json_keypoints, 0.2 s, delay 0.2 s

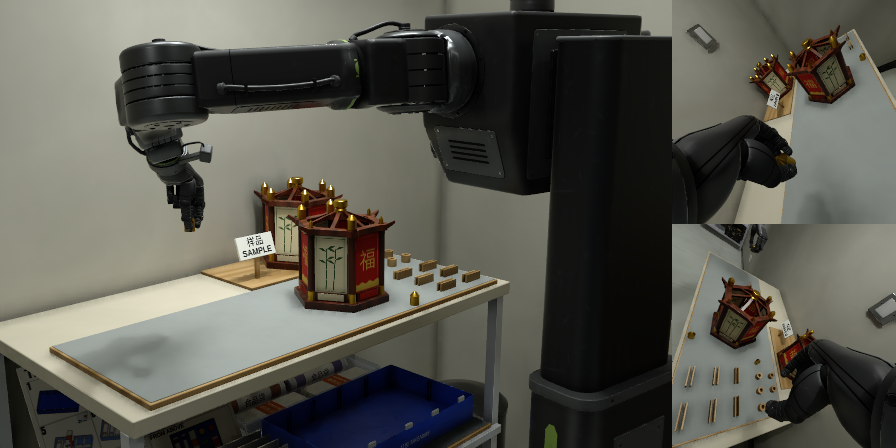R 545 -317 285, -1 0 -100, 51 86 0, 22, tips 12 16 104, 12 63 106, 5 36 62, -8 34 55, -18 33 50. L 480 331 223, 0 1 -100, -69 72 1, 11, tips 13 -31 104, 18 -55 106, 3 -56 106, -8 -34 56, -18 -33 50. Base. Camera -704 883 507, 79 -57 -22, -58 -81 0
{"right": {"points": [545.6, -317.3, 404.7, 534.4, -335.4, 284.8, 555.7, -299.6, 284.6], "thumb": [12.0, 15.7, 104.3], "index": [12.4, 63.4, 105.6], "middle": [4.9, 36.4, 62.1], "ring": [-7.9, 34.0, 55.2], "little": [-18.1, 33.0, 50.4]}, "left": {"points": [480.0, 329.9, 342.8, 468.7, 341.9, 222.9, 490.4, 319.3, 222.7], "thumb": [12.6, -31.4, 104.1], "index": [18.0, -55.1, 105.6], "middle": [2.9, -55.7, 106.0], "ring": [-8.4, -33.5, 55.8], "little": [-17.8, -32.8, 50.1]}, "base": [0.0, 0.0, 0.000]}

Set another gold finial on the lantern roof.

{"right": {"points": [545.7, -317.5, 404.7, 534.5, -335.3, 284.7, 555.6, -299.8, 284.6], "thumb": [12.2, 15.3, 104.3], "index": [12.1, 62.8, 105.2], "middle": [4.8, 36.4, 61.7], "little": [-18.0, 33.1, 50.4]}, "left": {"points": [492.9, 216.9, 347.0, 485.6, 223.3, 227.0, 501.1, 210.8, 227.0], "thumb": [11.6, -34.5, 103.2], "index": [18.0, -55.6, 105.5], "middle": [3.1, -52.8, 105.1], "ring": [-8.5, -34.1, 55.6], "little": [-17.4, -32.6, 50.3]}}
